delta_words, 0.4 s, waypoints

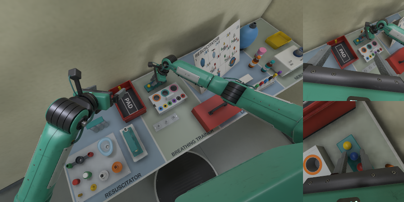R -32 839 520, -49 87 -7, -15 -1 99, 32. L -188 473 264, 17 68 71, 98 -7 -18, 110. Base. Camera 895, -4 91 41, 100 5 0

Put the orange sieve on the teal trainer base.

R right 14 up 62 away 20 tipaway 1 cw 17 tipleft 4 L right 0 tipaway 0 B500500500
